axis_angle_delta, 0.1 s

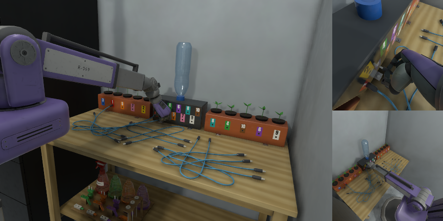R 765 -125 31, 39 35 -85, 6 -93 -36, 0, tips 18 37 104, 19 58 103, 7 32 69, -8 28 63, -17 31 56. Base. Camera -312 -573 444, 89 35 -30, 38 -92 5

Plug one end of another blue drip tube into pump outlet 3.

position: 0.7 0.0 0.0; rotation: 0.24 -0.83 -0.50 0.1; gripper: 0.0; thumb: 0.1 1.2 -0.8; index: 0.2 -1.0 -0.6; middle: 0.0 0.0 0.0; ring: 0.0 0.0 -0.1; little: 0.1 0.1 0.0
base: 0.0 0.0 0.0
